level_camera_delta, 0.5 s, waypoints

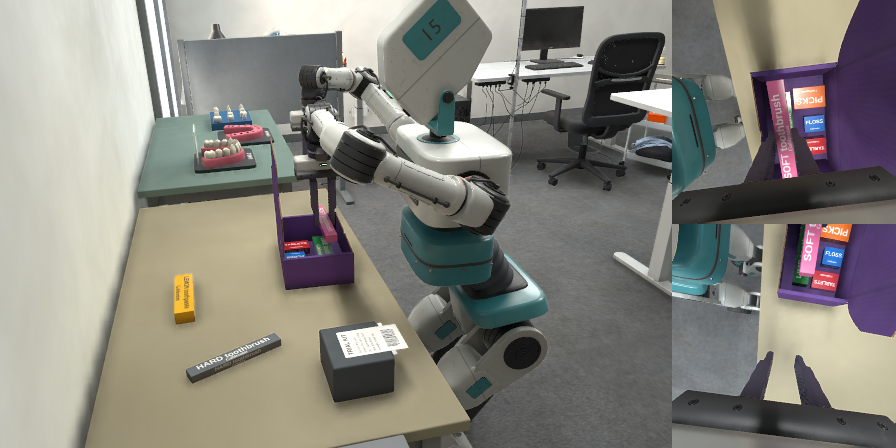R -72 515 1542, 0 100 0, -99 0 -17, 39. L -46 563 1282, 0 100 -1, -98 0 -20, 27. Base. Camera 1482, -1 41 91, 100 3 0

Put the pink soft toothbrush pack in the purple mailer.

R500500500500500500500 L497500507500504501497
